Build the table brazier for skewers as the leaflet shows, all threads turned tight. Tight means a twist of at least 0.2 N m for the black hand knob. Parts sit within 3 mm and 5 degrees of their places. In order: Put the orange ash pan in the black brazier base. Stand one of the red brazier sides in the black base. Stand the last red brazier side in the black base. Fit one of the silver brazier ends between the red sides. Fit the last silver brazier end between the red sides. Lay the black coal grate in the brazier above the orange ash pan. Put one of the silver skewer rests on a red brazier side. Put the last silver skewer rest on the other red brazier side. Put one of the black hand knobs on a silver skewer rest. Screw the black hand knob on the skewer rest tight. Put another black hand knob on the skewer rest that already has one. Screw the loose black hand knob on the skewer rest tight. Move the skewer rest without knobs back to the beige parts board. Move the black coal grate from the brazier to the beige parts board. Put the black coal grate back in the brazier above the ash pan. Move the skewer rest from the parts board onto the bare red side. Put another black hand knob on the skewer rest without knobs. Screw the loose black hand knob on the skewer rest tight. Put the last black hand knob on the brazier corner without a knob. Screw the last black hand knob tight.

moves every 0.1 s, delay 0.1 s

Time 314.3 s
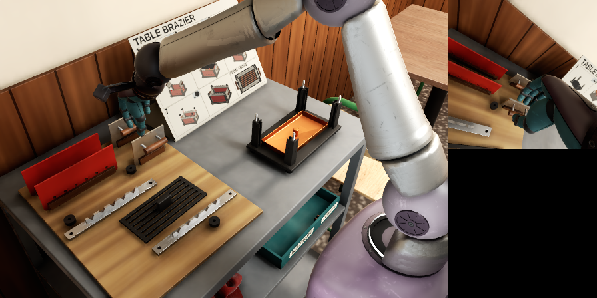C540 R446649436500600500440500580026t515526624i521567625m504568625r487568622l472569609e538552386

R430506477500491501500
R433511478500491501500
R438516480500492501500
R452521484500494501500
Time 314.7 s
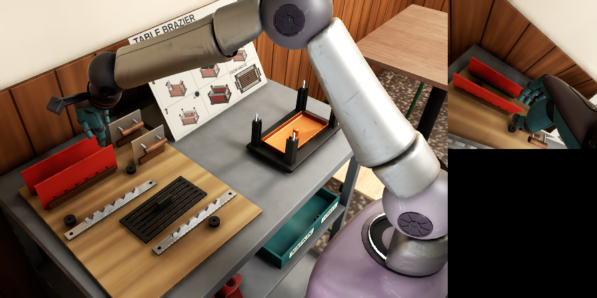C540 R422652428501600500432500573026t515526624i521567625m504568625r487568622l472569609e522564388

R467523489500496501500
R483518494
hold
hold
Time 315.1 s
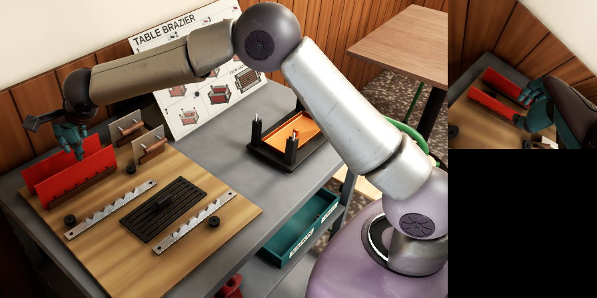C540 R413658425500600500430500571026t515526624i521567625m504568625r487568622l472569609e515571388

R500500500
hold
hold
R502506499500499500500t500501500r500498500l500498500
R502512497t501508499i500497500m500499500
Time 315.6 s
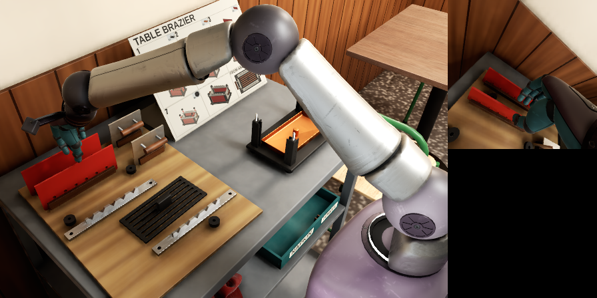C540 R413658425500600500429500571026t515526624i521567625m504568625r487568622l472569609e515572388

R502520497t500502500m500497500r500498500
R502523497t501509498i500495499
R501523498t500498500i500499500
R502520499i500501500
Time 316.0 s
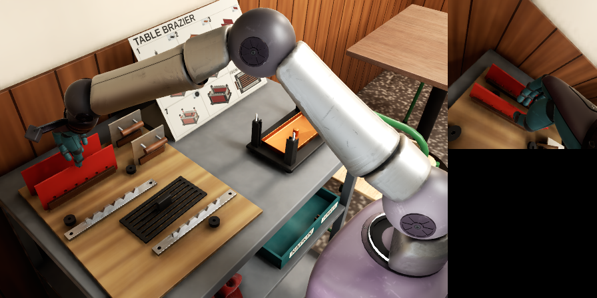C540 R413664424500600500429500570017t516533624i521563625m504565625r487566622l472568609e513574388

R502513500
R502507500
hold
hold
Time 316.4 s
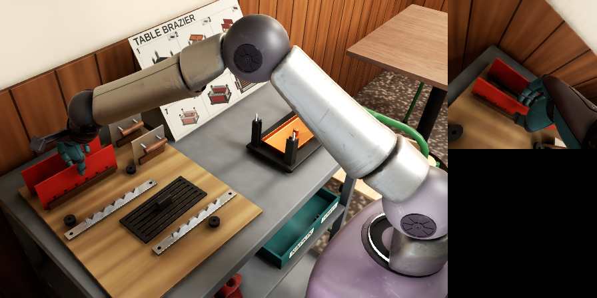C540 R413668424500600500429500570021t515529624i521565625m504565625r487566622l472568609e512575388

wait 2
R501499500
Rt501514499i500493500m500493501r500493501
hold
Ri500492499m500493500r500492500
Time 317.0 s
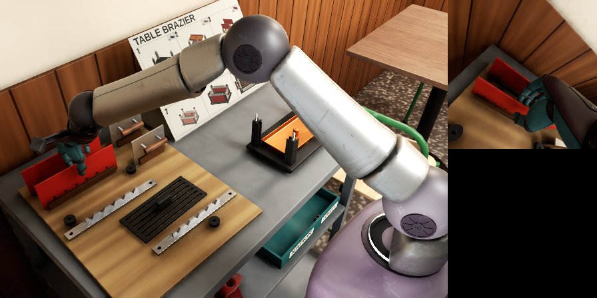C540 R413669424500600500429500570012t516535624i521562625m504562626r487563623l472568609e512575388

Ri500490498m500494500r500494499
Rt500505500i500491498
Rt500507499i499490497m500494499r500496499
Rt500511497i499488495m500494497
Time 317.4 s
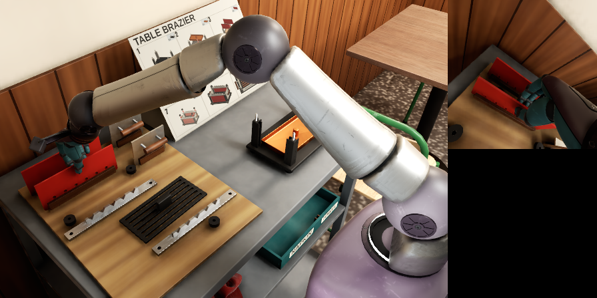C540 R413668424500600500429500570001t516539625i521555625m504556626r487556622l472568609e512575388

Rt501514495i499487494m500494497
Rt500515494i499487494m501494496r501499499
Ri498487494m501495496
Rt500515493m501496496
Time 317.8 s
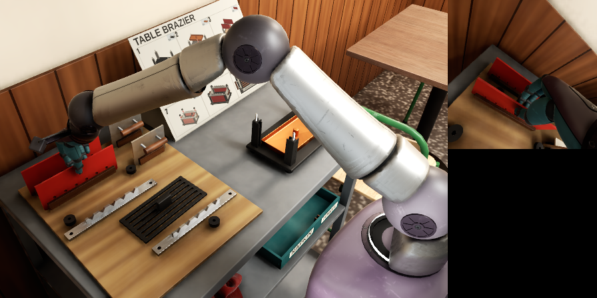C540 R413668424500600500429500570000t516539625i521553624m504554625r488554621l472568609e512575388

hold
hold
hold
Rt500506498i502496498m499501502r499501501
Rt501510497i502494497
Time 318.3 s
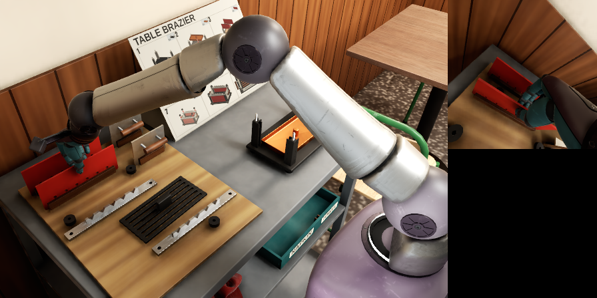C540 R413669424500600500429500570000t514539624i519553624m504554624r488554621l472568609e512575388

Rt502515496i501491496m499500502
R502498500t503519495i500487494m499499502
Rt503520494m500498501
Rt503523491m501497499r501499499
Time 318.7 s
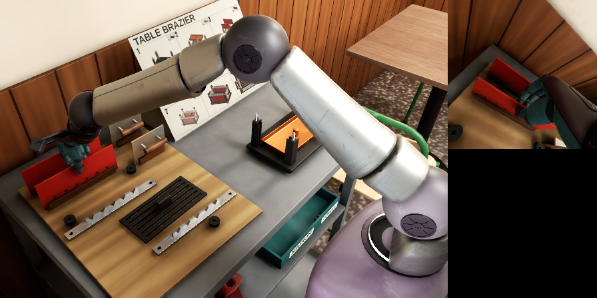C540 R413668424500600500429500570000t516540625i523554624m503555627r487556622l472568609e512575388

hold
hold
R501488500e504498504
R501476500
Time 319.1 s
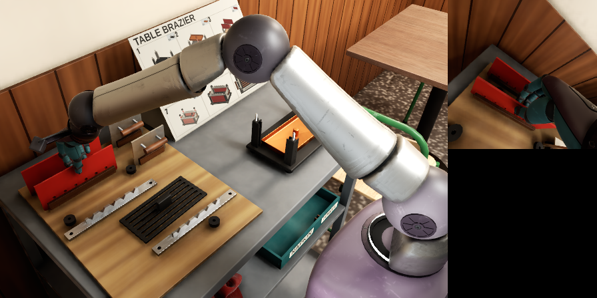C540 R413668424500600500429500570000t517541625i525554624m504556627r488556622l472568609e512575388

R502460501
R503448501
R509437503
R517433507t497503498i497494498m500498498r499498500
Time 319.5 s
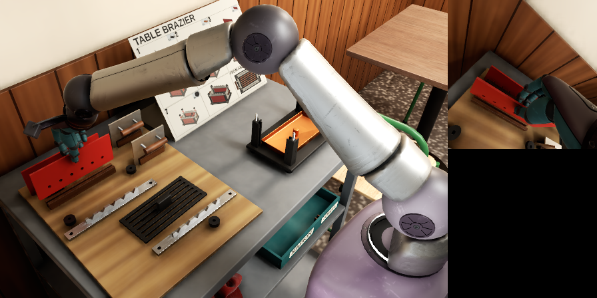C540 R414655424500600500429500570000t517541625i525554624m504556627r488556622l472568609e516570388

R532436513t497505495i496490496m500498497r499497499
R546446519i496489495r499495499
R558462525t498510493i497488495m500498497r500495499
R565476528500499500500t500516492i498488494r501496499
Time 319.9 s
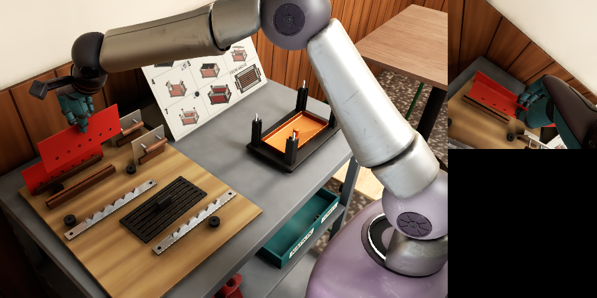C540 R422639428500600500429500570001t514537623i521551623m504554624r486554622l472568609e525562389

R570488530t501520492m500500501r502497499e551472506
R572494530e551475506
R573497531
R573498531500499499500
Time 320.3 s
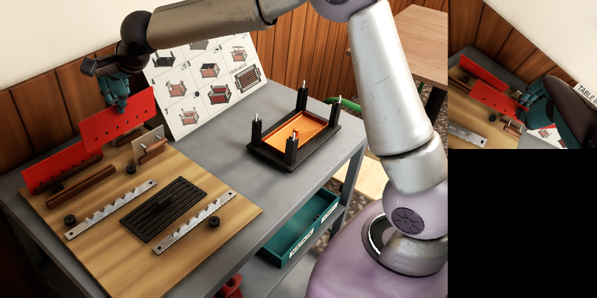C540 R445635439500600500428500570000t514538623i521551623m504554625r488554622l472568609e544551391

R573499531
R573499531
R573499531500499500500
R572499531
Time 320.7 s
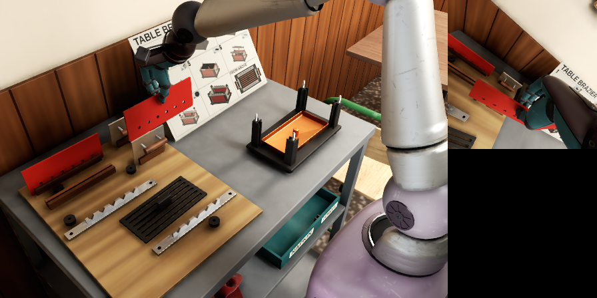C540 R467635449500600500428500569000t514538623i521551623m504554625r488554622l472568609e558546391

R572499531
R572499531
R572499531
R573498531500499500500e543500503
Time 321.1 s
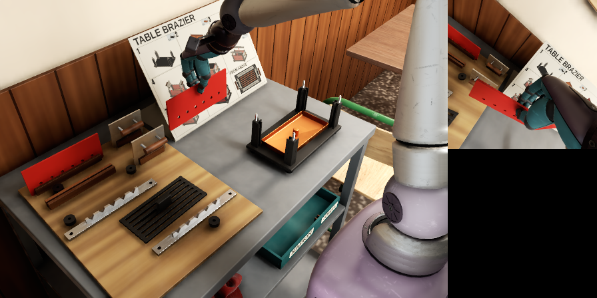C540 R486635458500600500427500569000t514538623i521551623m504554625r488554622l472568609e568544390

R573498531e543502504
R573499531e543504505
R573499531
R572499531
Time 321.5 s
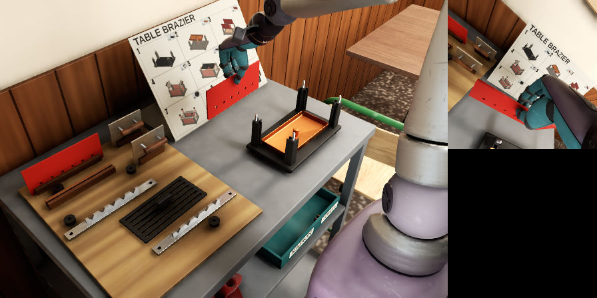C540 R510635469500600500427500568000t514538623i521551623m504554625r488554622l472568609e584545392

R570498530500499500500
R565498528
R554498522
R542500517
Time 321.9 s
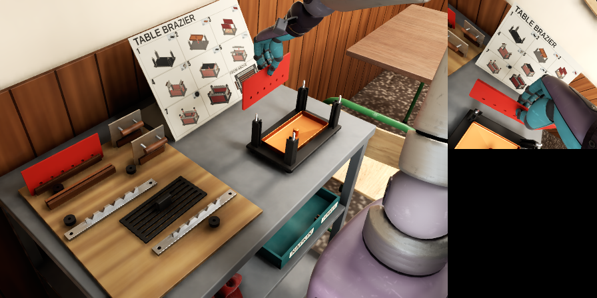C540 R528635478500600500426500568000t514538623i521551623m504554625r488554622l472568609e593546393

R529503511
R520508507
R512513504
R506516502
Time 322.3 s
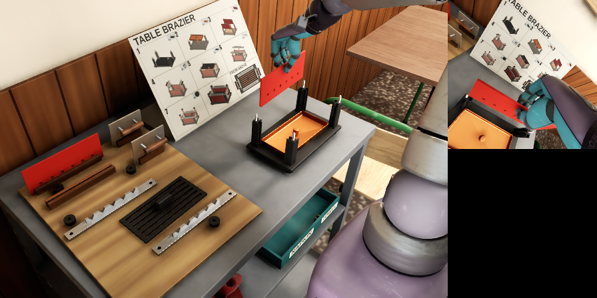C540 R538637482500600500426500567000t514538623i521551623m504554625r488554622l472568609e599549395

R503514500
hold
hold
hold
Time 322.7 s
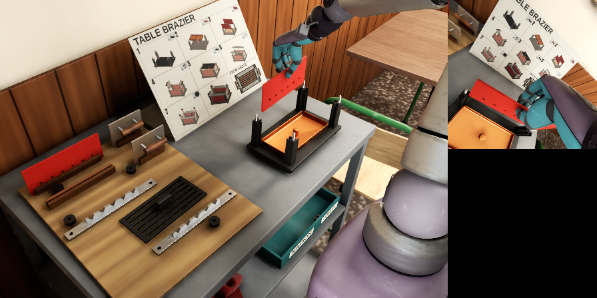C540 R538640482500600500426500567000t514538623i521551623m504554625r488554622l472568609e600550397

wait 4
R499499498
hold
hold
hold
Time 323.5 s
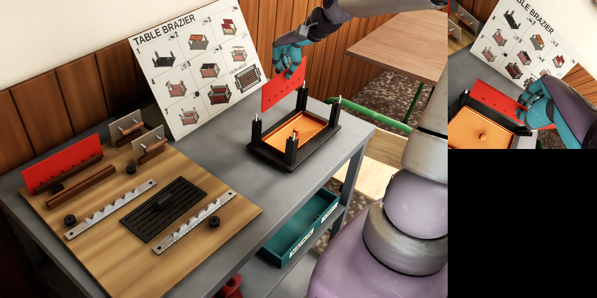C540 R538641482500600500426500567000t514538623i521551623m504554625r488554622l472568609e600550397

hold
R499502498503502501500
R497505497505504501500
R496506496507504499500
R496506495507503497500
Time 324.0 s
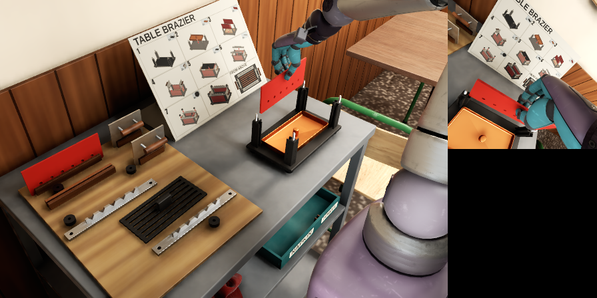C540 R537642482499600504428497569000t514538623i521551623m504554625r488554622l472568609e599549396

R498505496
R499507497504501497500
R500507499
R500508499501500499500
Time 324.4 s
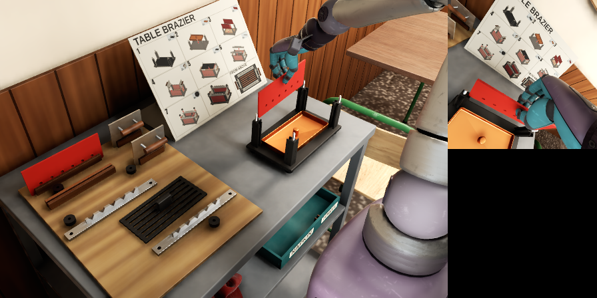C540 R537644481503600509429496570000t514538623i521551623m504554625r488554622l472568609e596548395

R499506498
R498504496
R499503497499500501500
R500503498498500502500
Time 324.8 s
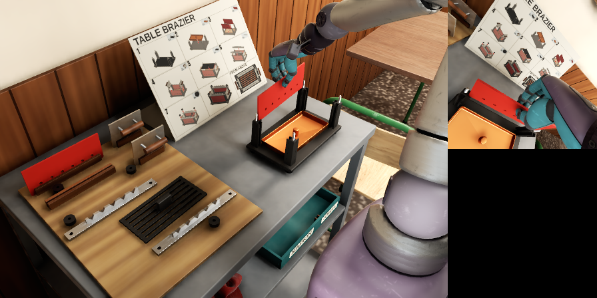C540 R536646481503600509429496570000t514538623i521551623m504554625r488554622l472568609e595548396

R502506500497500503500
R503508501496500504500
R503507501
hold
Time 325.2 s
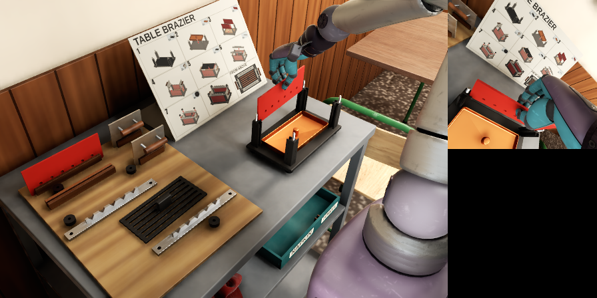C540 R537649481500600505429496570000t514538623i521551623m504554625r488554622l472568609e598550398

hold
hold
hold
R500510499
R501521500
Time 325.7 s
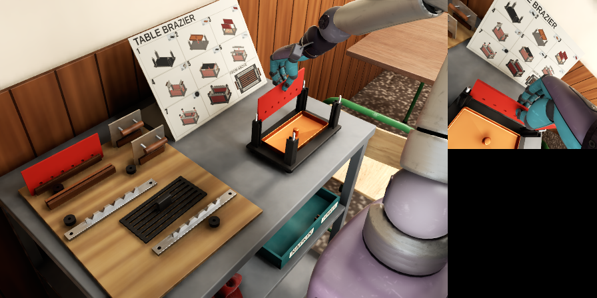C540 R537649481499600505429496570000t514538623i521551623m504554625r488554622l472568609e599551399

R501533500
R500537500
R501534500
R501529499500500501500
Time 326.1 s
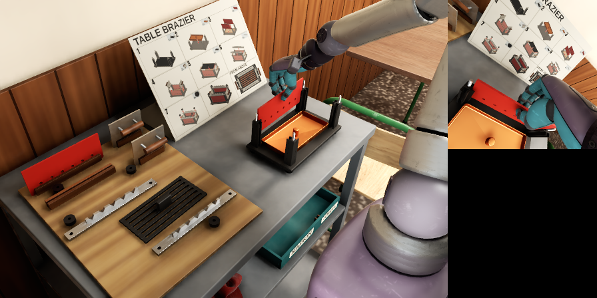C540 R537660482499600504429496570000t514538623i521551623m504554625r488554622l472568609e599555405

R501521499i500498499r499502500
R500515499i500496498r499503499
R500508499i500494497r498503499
Ri500490496
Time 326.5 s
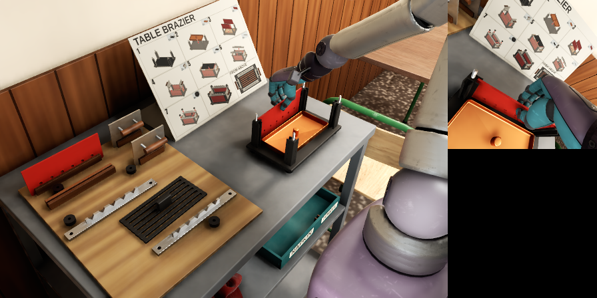C540 R537666481498600504429496570000t514540622i521553624m504555625r487557621l472568609e600558409

Rr500499500
Rm500498500
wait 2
Rt501509497i499498500m500500499
Rt500501500i499500500r499500500
Rt500498500i500502500m500502500r500503500l500502500
Rt500496500i501504499m500504500r500504500l500505500
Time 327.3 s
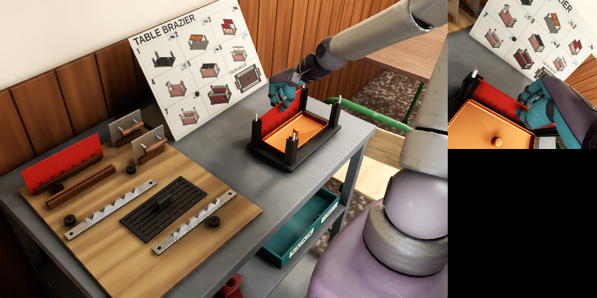C540 R537666481498600504429496570001t514538623i522554625m504555625r486556621l472568609e600558409

Rt501489500i501512500m500513500r500507500l499508500
R500500499t501485501i500514501m500512500r500512500l501508500
Rt501489501i499511501m500510500r501510500l501503500
Rt501495501l501497500
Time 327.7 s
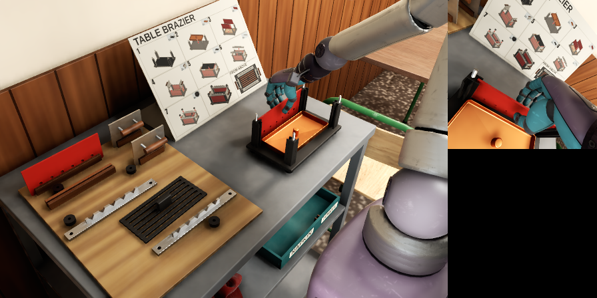C540 R537666482498600504429496570028t514524624i522567625m504568625r487568621l472576609e600558409

Ri499502501
hold
hold
R500498499
R500492499
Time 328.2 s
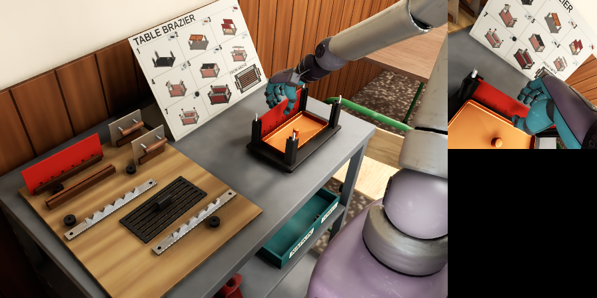C540 R537666482498600504429496570031t515524624i521569626m504570625r488570621l472572609e600558409

R500481499
R502468498500502500500
R503458497500506500500
R505460494500512499500
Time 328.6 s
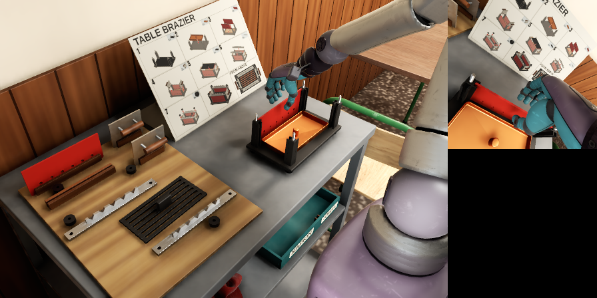C540 R537659482498600504430496572031t515524624i521569626m504570625r488570621l472572609e599554404

R507470492499518499500
R508482490499523499500
R510491490499526500500
R511496490499527500500
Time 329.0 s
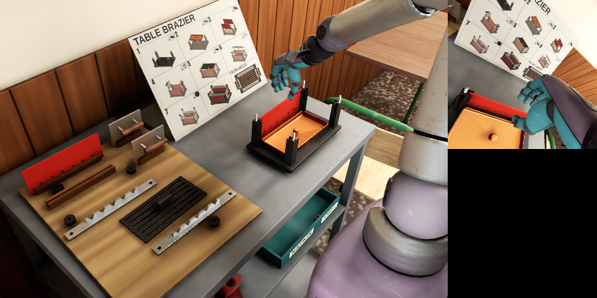C540 R540652479500600503447497585031t515524624i521569626m504570625r488570621l472572609e588546394

R511497490499527500500
R511497490499527500500
R511497490499527500500
R512498490500527500500
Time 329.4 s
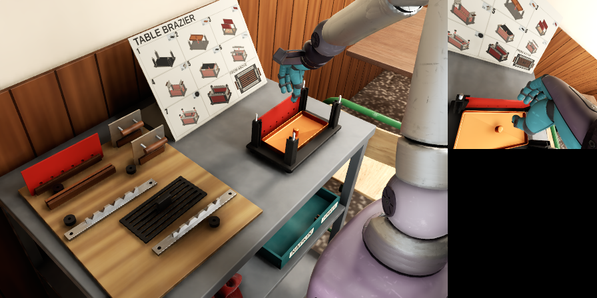C540 R542652477501600502469498595031t515524624i521569626m504570625r488570621l472572609e576543388

R512498490500527500500
R512499490500527500500
R512501490499527501500
R511512491499525501500
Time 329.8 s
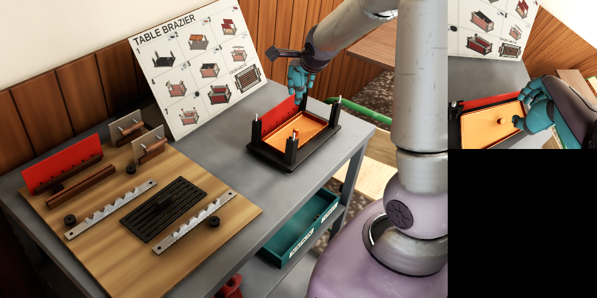C540 R546652473500600501501499600031t515524624i521569626m504570625r488570621l472572609e560542380

R509529493499520500500
R506546496500513500500
R503559498
R502560499
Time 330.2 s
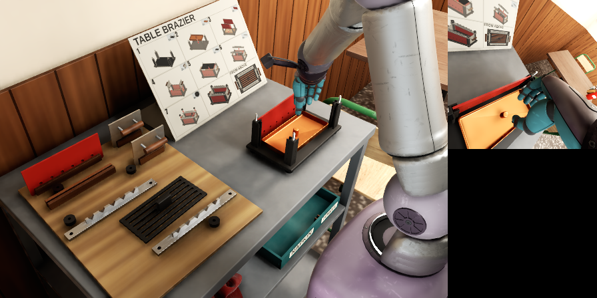C540 R548663472500600500518500598031t515524624i521569626m504570625r488570621l472572609e546547383

R502552499
R502537498
R502521498
hold
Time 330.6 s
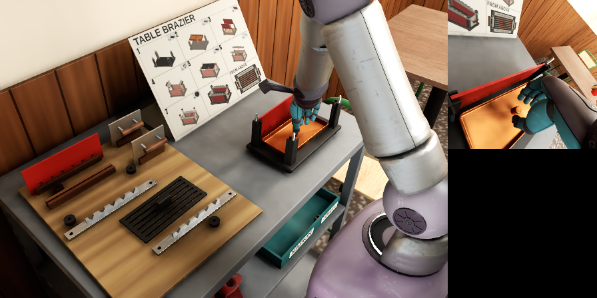C540 R548677471500600500519500598031t515524624i521569626m504570625r488570621l472572609e537555391

hold
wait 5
R501500501
hold
hold
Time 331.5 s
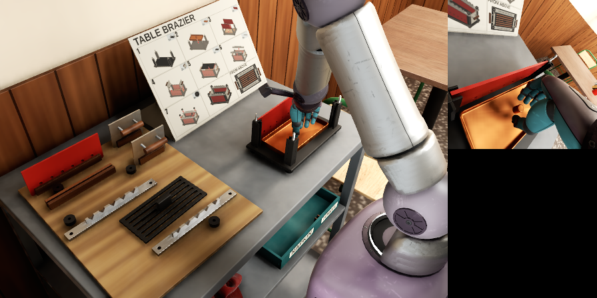C540 R548677471500600500519500598031t515524624i521569626m504570625r488570621l472572609e536555392

hold
hold
R502499501
R503499502
R503499503
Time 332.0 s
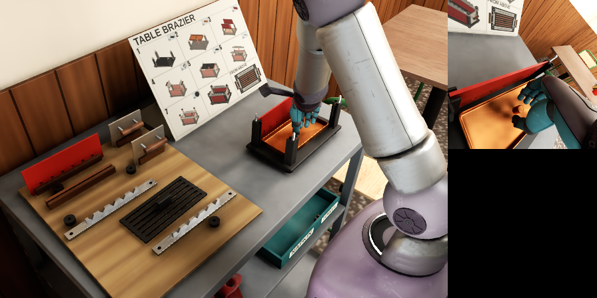C540 R549678472500600500519500598031t515524624i521569626m504570625r488570621l472572609e536555392

hold
R502500502
R501500502
hold
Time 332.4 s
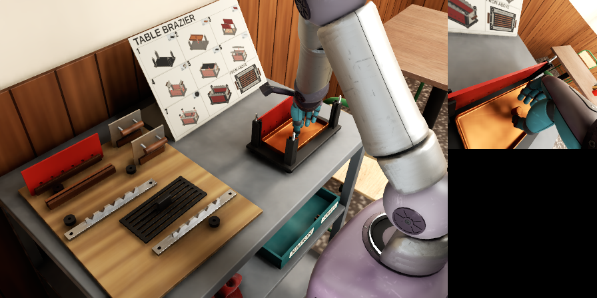C540 R549678473500600500519500598031t515523624i521569626m504570625r488570621l472572609e537555393

hold
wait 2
R501499500
R502499501
hold
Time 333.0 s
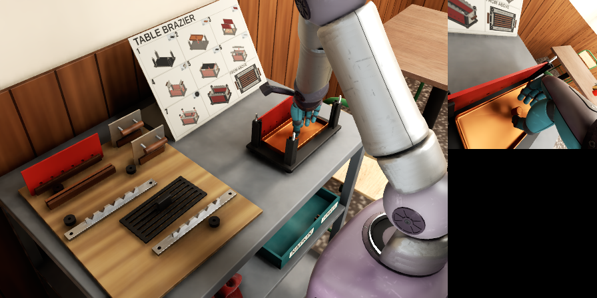C540 R549678473500600500519500598031t515523624i521569626m504570625r488570621l472572609e537556393

hold
R500499498
R500499496
R500496495
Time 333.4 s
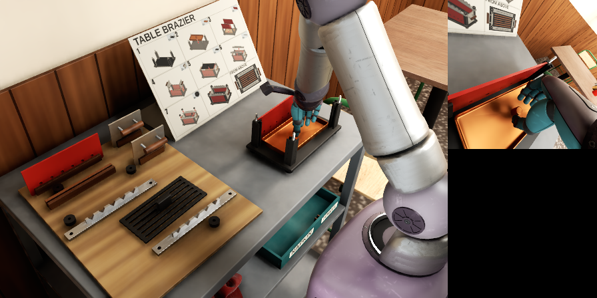C540 R549677473500600500519500598031t515523624i521569626m504570625r488570621l472572609e537555393

R500492496
R500486497
R500483498
R501485498
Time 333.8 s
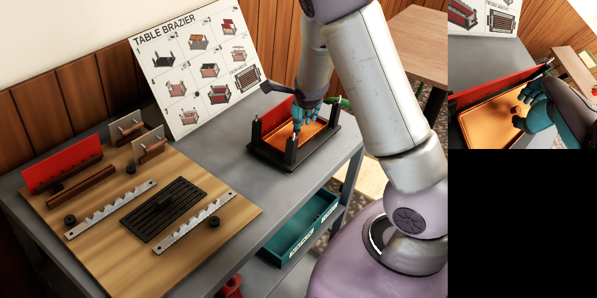C540 R549675472500600500519500598031t515523624i521569626m504570625r488570621l472572609e538554391

R501490499
hold
hold
hold
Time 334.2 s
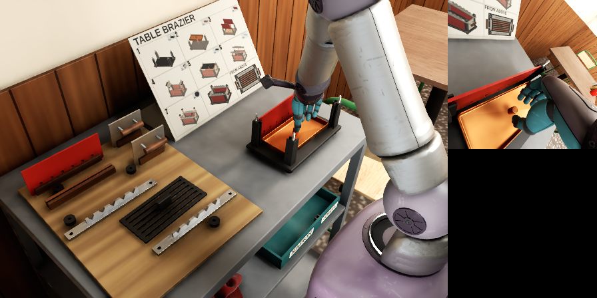C540 R549672472500600500519500598031t515523624i521569626m504570625r488570621l472572609e540552389

hold
R501488500t500505500i500495500m500495500r500495500l500495500
R501476500
R499457499e529478475
R495445498500499500500t500507499i500495499m500498499e537475467
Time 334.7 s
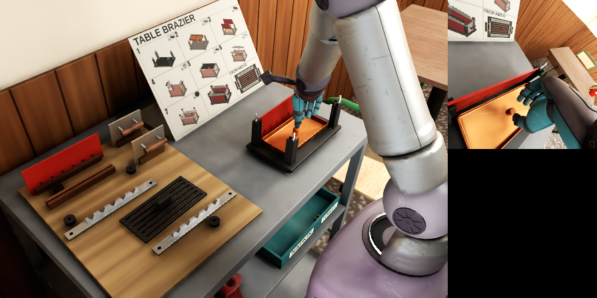C540 R549667472500600500519500598022t515528624i521565626m504565625r488566621l472568609e544549386

R481443495500496500500t500501500i500500499
R464450491500493500500i500501500
R446466487500490500500
R435481485499488500500
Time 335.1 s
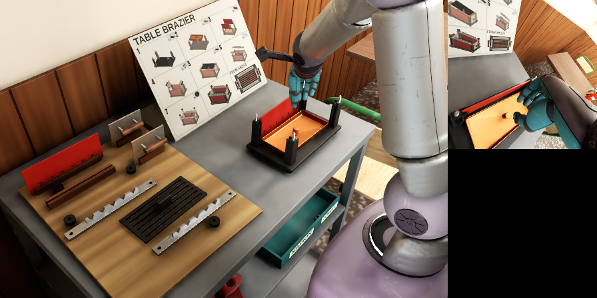C540 R543652471500600500515500599020t515530624i521564625m504564625r488565621l472567609e552543378

R429492484499487500500m500501501
R427497483499486500500
R426499483500486500500
R426500482500486500500
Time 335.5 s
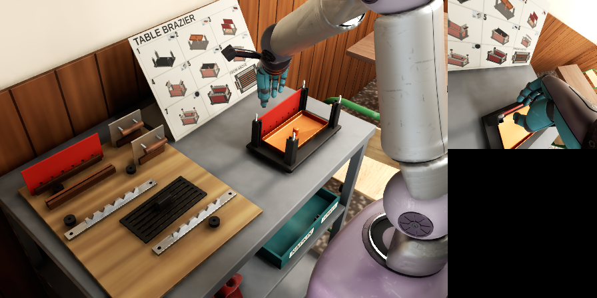C540 R521649466500600500501500600021t515529624i521565626m504565625r488565621l472567609e550543373

R426500482500486500500
R426499482500486500500
R426499482500486500500
R426499483500486501500
